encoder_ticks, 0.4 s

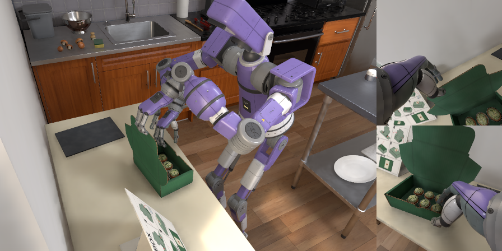R joints 65 53 -66 137 24 -71 87, 418 -69 938, 6 38 -92, 100 -2 5, 43, tips 15 18 124, 21 76 126, 4 76 125, -12 76 122. L joints 102 21 -59 102 40 -101 62, 569 23 1143, 15 0 -99, -99 0 -15, 21, tips 15 -29 125, 21 -65 125, 4 -65 125, -13 -66 122. Torso joints 459. Base. Camera 950 753 1772, -49 -63 -60, -81 58 5
2789,2648,1302,3603,2324,1243,3041,43,15,18,124,21,76,126,4,76,125,-12,76,122,3210,2287,1373,3214,2503,898,2749,21,15,-29,125,21,-65,125,4,-65,125,-13,-66,122,459,0,0,2048

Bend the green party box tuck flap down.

2735,2630,1281,3602,2193,1243,3073,30,15,24,124,21,66,126,4,69,125,-12,68,122,3181,2295,1360,3226,2481,915,2758,7,15,-36,125,21,-57,125,4,-57,125,-13,-58,122,459,0,0,2048
